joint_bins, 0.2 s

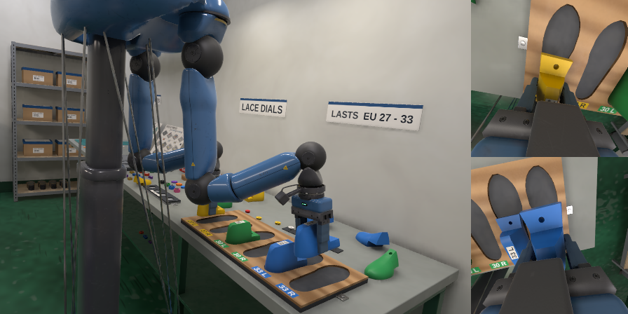R joints 58 -1 122 0 -113 -57, 269 -512 117, 8 -11 -99, -1 -99 11, 56. L joints -56 -6 117 0 -111 58, 250 -40 61, 0 0 -100, 3 -100 0, 46. Torso joints 756. Base. Camera -360 -992 436, 59 79 -15, 80 -59 9

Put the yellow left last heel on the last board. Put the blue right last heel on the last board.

131 134 101 128 129 128 126 128 128 128 128 128 128 98 128 128 128 128
